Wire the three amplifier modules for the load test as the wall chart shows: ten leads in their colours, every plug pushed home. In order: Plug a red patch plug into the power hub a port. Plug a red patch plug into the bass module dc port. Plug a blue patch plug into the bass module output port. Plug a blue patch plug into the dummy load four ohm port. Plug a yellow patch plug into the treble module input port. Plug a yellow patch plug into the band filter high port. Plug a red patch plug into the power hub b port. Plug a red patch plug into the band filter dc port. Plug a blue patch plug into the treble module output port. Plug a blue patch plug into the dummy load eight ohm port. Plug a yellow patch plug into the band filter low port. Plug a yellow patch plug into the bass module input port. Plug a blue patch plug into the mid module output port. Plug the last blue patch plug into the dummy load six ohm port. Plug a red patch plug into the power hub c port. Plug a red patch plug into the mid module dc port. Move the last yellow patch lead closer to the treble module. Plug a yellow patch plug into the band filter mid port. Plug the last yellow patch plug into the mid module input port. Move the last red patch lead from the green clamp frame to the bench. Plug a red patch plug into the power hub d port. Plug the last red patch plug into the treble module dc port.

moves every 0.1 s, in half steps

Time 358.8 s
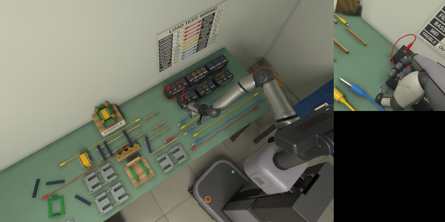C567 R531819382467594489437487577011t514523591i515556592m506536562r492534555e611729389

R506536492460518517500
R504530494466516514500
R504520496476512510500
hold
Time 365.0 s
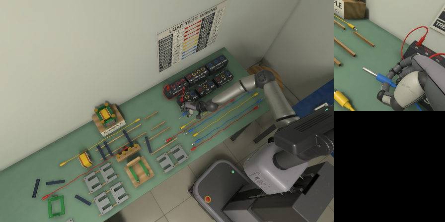C567 R527823383464588470431497573002t515528590i516547591m506537554r492536548e615736391

R504448514542482485500e478426482
R504444514544480483500e476422476
R506442514544480481500
R506442514546480481500
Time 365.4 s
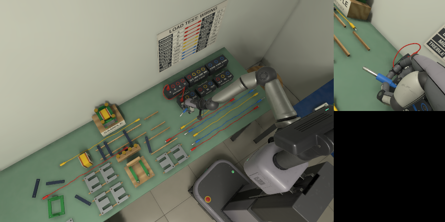C567 R528815386473595487424487564002t515528590i516547591m506537554r492536548e612725388

R506444514546480481500
R506446516546480481500
R508448518546480481500
R508452520546480483500
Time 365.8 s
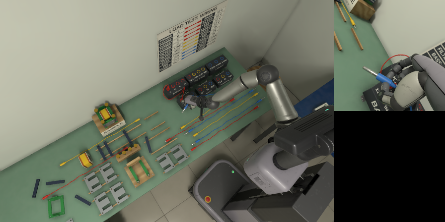C567 R529807389482598508416480551002t515528590i516547591m506537554r492536548e608713382

R508456522544478483500
R510460524544478483500
R512464528546480481500
R512468530546480481500e488468472
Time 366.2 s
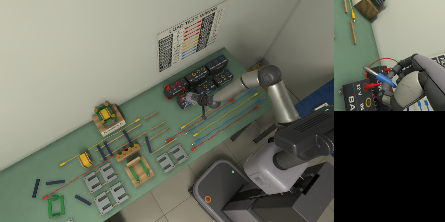C567 R531800394489594533409477534002t515528590i516547591m506537554r492536548e605705376

R512472534546480481500e490476478
R514478538546480483500e490484482
R517482540546480483500e490488484
R519488542546480483500e490492488
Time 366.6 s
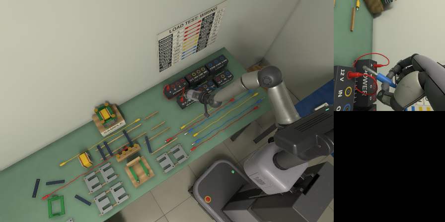C567 R534796401492584554404479518002t515528590i516547591m506537554r492536548e604702373

R521490544544480483500
R521494546544478481500
R521498548544478481500
R521508548546480483500
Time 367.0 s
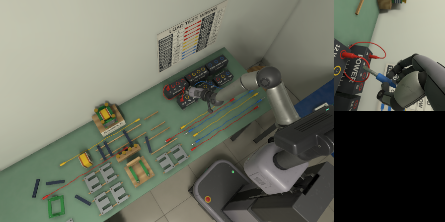C567 R537794409492570571401486503002t515528590i516547591m506537554r492536548e602702372

R521518548546480483500
R521538544542482485500
R519554540536484486500
R512564526526488490500
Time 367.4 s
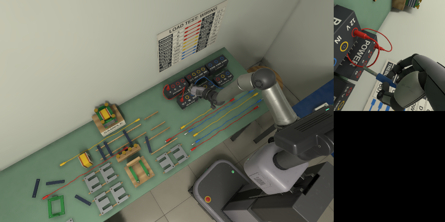C567 R539797416490554583401494492002t515528590i516547591m506537554r492536548e599708373

R506564514
R502554504
R502544500
R502528498e498528512
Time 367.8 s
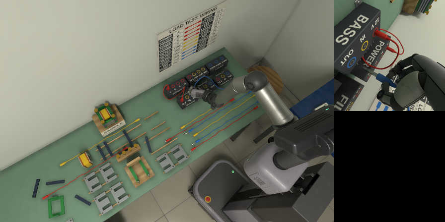C567 R540807419488547587401498487002t515528590i516547591m506537554r492536548e595716375

hold
hold
R500500498
hold
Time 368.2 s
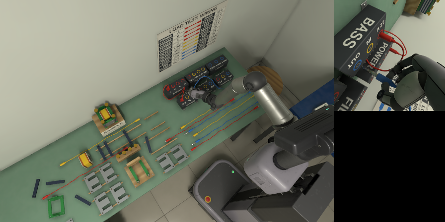C567 R541809419488547587401498487002t515528590i516547591m506537554r492536548e595718377

hold
R500502498500500496500
R500504498500500494500
R500508498
R500510498500500496500
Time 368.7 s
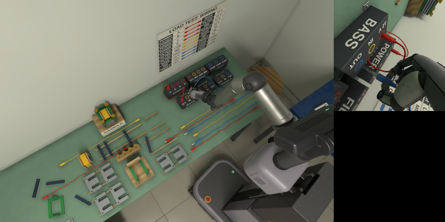C567 R540810419489547587401500487002t515528590i516547591m506537554r492536548e595718376

R500512498t502505498i500496499
R500514498
R500514498
R500514498
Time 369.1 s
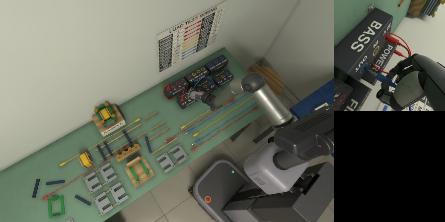C567 R541813419489548587401501487002t516528590i515547592m506537554r492536548e594720376

R500510498
hold
hold
hold
R500498498498500504500t500505498i501495497
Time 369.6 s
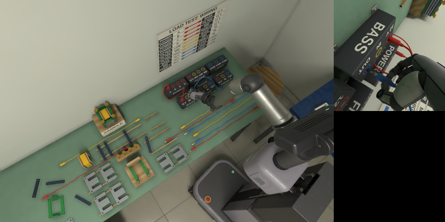C567 R541814419489548587401501487002t516528590i515547592m506537554r492536548e593721377

R500500498498500506500t501507497i502492495
R498506498498500510500t501508497m500500499
R498514496500500512500i502492496r500501499
R500520494500500512500i501492496
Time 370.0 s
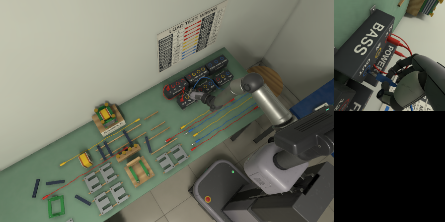C567 R540814419487548587401496487002t515528590i517547592m506537553r492536548e594723378

R504522494498500512500t501510495i500490494
R508524500498500510500t502512494i500488492
R506524506498500510500t503514493i500486491
R502524506498500510500t504516492i500485489
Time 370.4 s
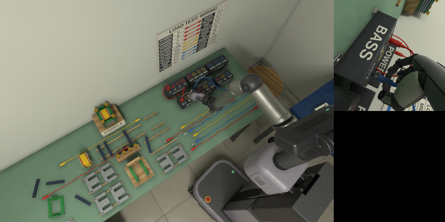C567 R541817419484547587401490487001t513529590i517547592m506537553r492537547e595727379

R498524504498500512500t505517491i502484489
R496526498498500512500i504484489
R496528494498500510500t506517491
R500532494
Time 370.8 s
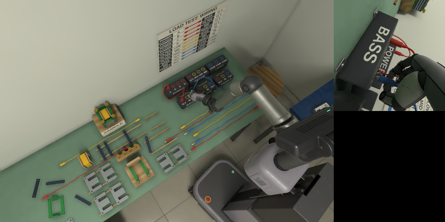C567 R541819419481547586402483488000t512529589i516546591m506537553r492537547e595731381

R502526496
R502520498
R500516500498498500500t508518490i504484490
hold
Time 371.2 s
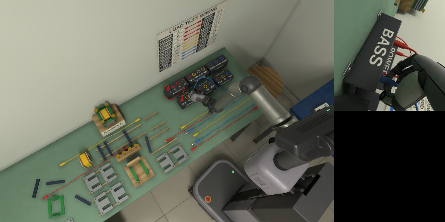C567 R541820419480546586403481487000t511529590i516547591m506537553r492537547e595732381

hold
hold
hold
R500506500500500488500t505509496i502491496
R500498500502500478500t500501500i500499500
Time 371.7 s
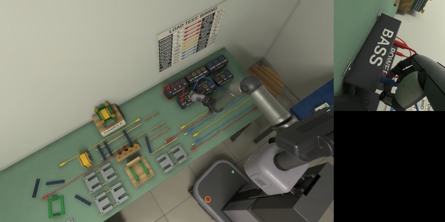C567 R541820419480547586403482487000t512529590i516547591m506537553r492537547e595732381

R498496500504500468500t500498500i500501500
R498494500504500466500t500497500i498502499
R498492500504500474500t500496501i499503500
R500490496t500497500i499503500
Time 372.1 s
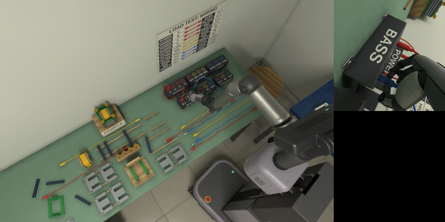C567 R540820419487548587401497487004t511526590i516549591m506537553r492537547e592727378

R502480482i499503500
R504468468t502501500i499503500m500499504r500499504e504466492
R504444466m500499506
R504420472t503501500m500500507r500499504
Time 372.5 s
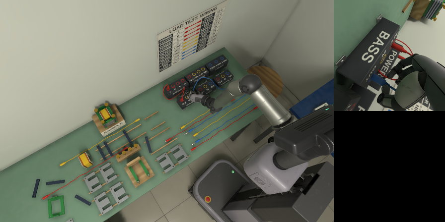C567 R541817417489548587401501486008t512524590i515552591m506537555r492536549e592722376

R504390480500502500500t502500500i500501500r500499504
R508372488500504500500t501498500i500503500m499500503r500499504
R530378500498516502500r500499503e550394467
R558398511494528506500r500499502e556410475
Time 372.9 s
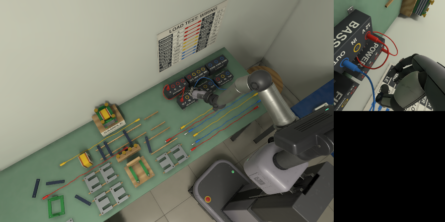C567 R542799414491548587401501489010t514524590i515555591m505536561r492534554e597707372

R584436523490540508500m500500501e552438487
R598468531490548510500e544462497
R604490535490550508500e538480505
R606500535490552508500
